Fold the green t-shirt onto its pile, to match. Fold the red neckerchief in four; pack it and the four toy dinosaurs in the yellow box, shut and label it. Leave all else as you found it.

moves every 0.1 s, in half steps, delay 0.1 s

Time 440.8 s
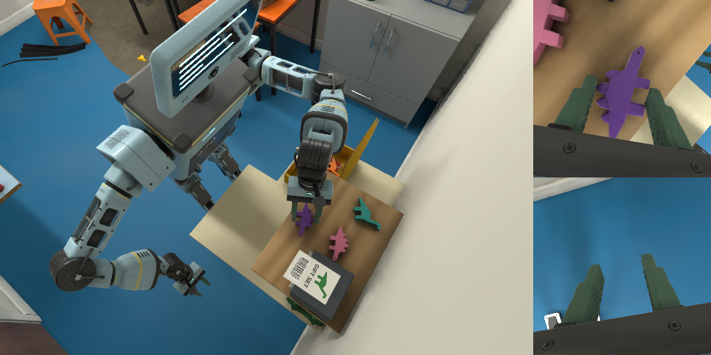C563 R425819287534591475441500420040e359710288 L520701319495591459401500513051e540676412

L502480542
L503488565
L505490585
L510492599e541500580
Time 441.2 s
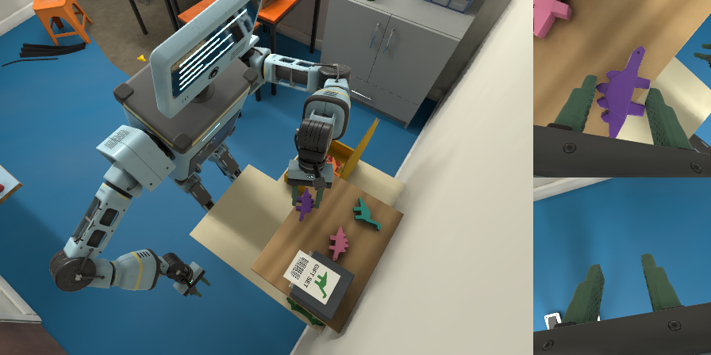C563 R425819287534591475441500419040e359710288 L521697332495591459401501513051e547676423

L510494604e538500585
L513498601e532506583
L516502593e526510581
L519514590
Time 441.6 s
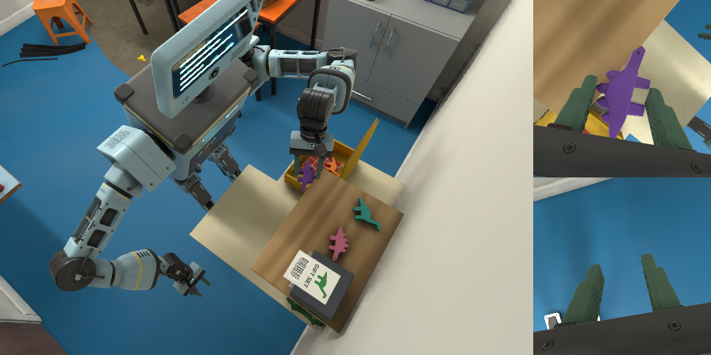C563 R425819287534591475441500420040e359710288 L524696354495591459401500513051e554677442

L521526590
L524540590
L525550588
L528556585
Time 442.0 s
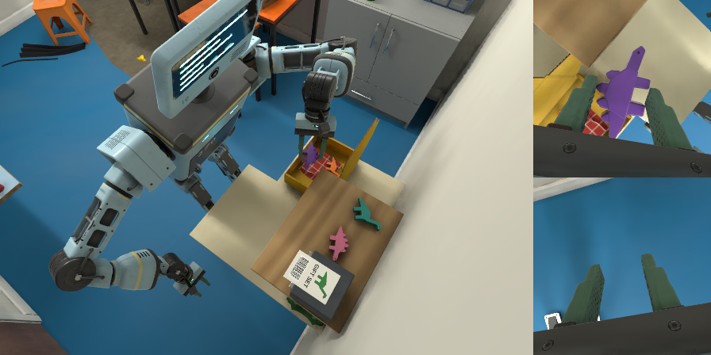C563 R425819287534591475441500419040e359710288 L528704373495591459401500513051e557684462

L527558582
L528560575503500500500
L527562569e480528591
L528566565503504500500e474522589
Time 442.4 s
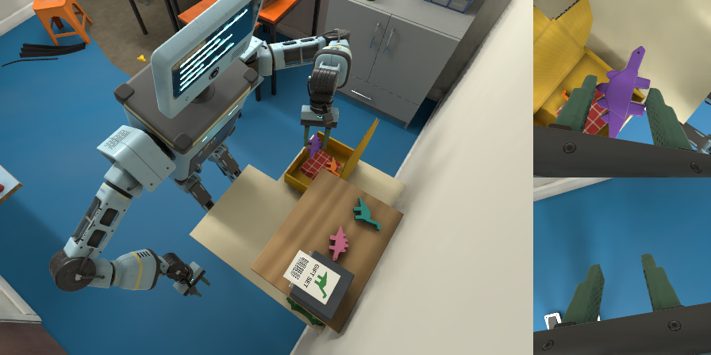C563 R425819287534591475441500419040e359710288 L534718390495591460401500513051e554692483

L528570562503506500500
L529576560506504499500
L529582558506504499500
L527584554504506498500
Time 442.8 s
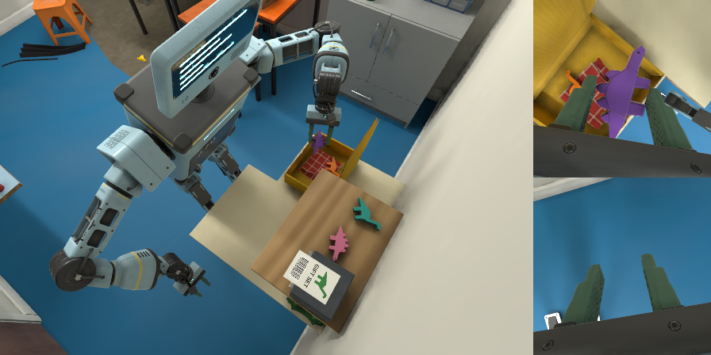C563 R425819287534591475441500419040e359710288 L541734404493593463401500517051e547697500

L525584550503506500500
L523584546503504500500
L522584540504504498500
L519580535
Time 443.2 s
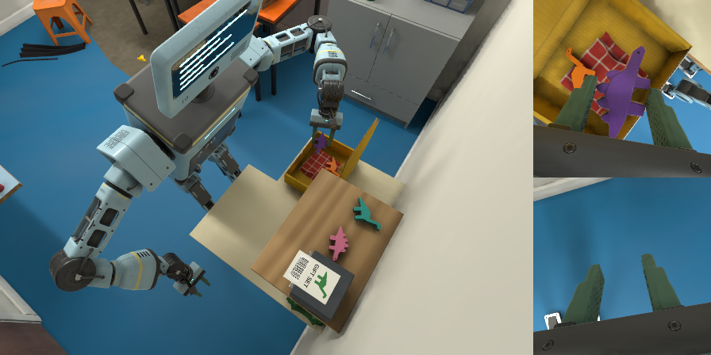C563 R425819287534591475441500420040e359710288 L546755415493594466402500522051e541699509

L517578531
L516576528
L516576525
L512574520
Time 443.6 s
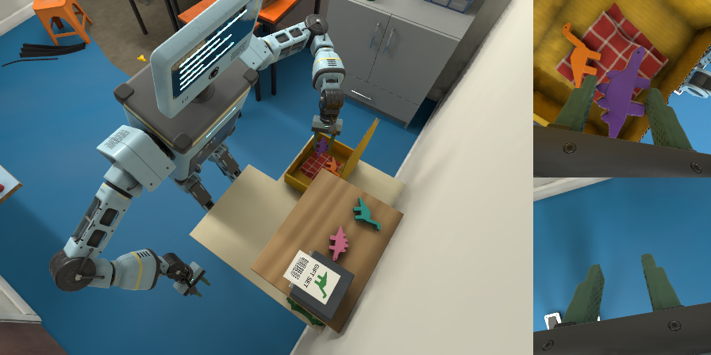C563 R425819287534591475441500420040e359710288 L549773421493594466402500522051e538702513

L511572516e501510496
L509558512
L507540508
L502522504
